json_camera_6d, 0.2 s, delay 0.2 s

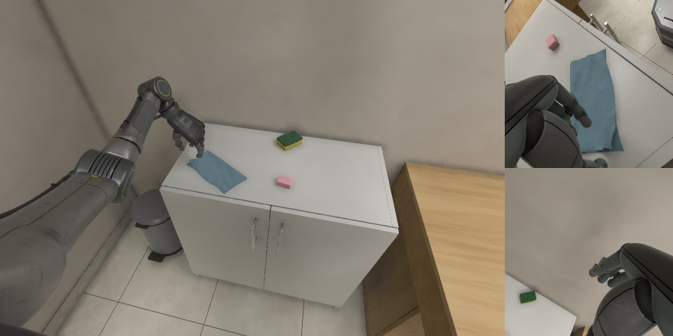R 179 -469 304, 0 71 70, 22 -69 69, 114, tips 18 -13 147, 25 124 148, 5 125 149, -15 125 145, -33 123 122. L -230 -62 931, -15 53 84, -93 -37 7, 30, tips 18 -23 148, 18 -89 149, 7 -52 88, -11 -48 78, -25 -46 71. Head 13 45. Camera 681, 0 -71 -71
{"right": {"position": [0.179, -0.469, 0.304], "rotation": [-0.976, -0.154, 0.157, 0.220, -0.687, 0.693], "gripper": 0.114, "thumb": [0.018, -0.013, 0.147], "index": [0.025, 0.124, 0.148], "middle": [0.005, 0.125, 0.149], "ring": [-0.015, 0.125, 0.145], "little": [-0.033, 0.123, 0.122]}, "left": {"position": [-0.230, -0.062, 0.931], "rotation": [-0.345, 0.766, -0.543, -0.926, -0.371, 0.066], "gripper": 0.030, "thumb": [0.018, -0.023, 0.148], "index": [0.018, -0.089, 0.149], "middle": [0.007, -0.052, 0.088], "ring": [-0.011, -0.048, 0.078], "little": [-0.025, -0.046, 0.071]}, "head": [0.220, 0.779]}

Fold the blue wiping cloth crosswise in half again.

{"right": {"position": [0.179, -0.469, 0.304], "rotation": [-0.976, -0.153, 0.157, 0.219, -0.687, 0.693], "gripper": 0.114, "thumb": [0.018, -0.013, 0.147], "index": [0.025, 0.124, 0.148], "middle": [0.005, 0.125, 0.149], "ring": [-0.015, 0.125, 0.145], "little": [-0.033, 0.123, 0.122]}, "left": {"position": [-0.179, -0.070, 0.913], "rotation": [-0.579, 0.717, -0.388, -0.813, -0.467, 0.348], "gripper": 0.033, "thumb": [0.018, -0.021, 0.148], "index": [0.018, -0.092, 0.149], "middle": [0.007, -0.052, 0.089], "ring": [-0.011, -0.048, 0.079], "little": [-0.025, -0.046, 0.071]}, "head": [0.220, 0.778]}
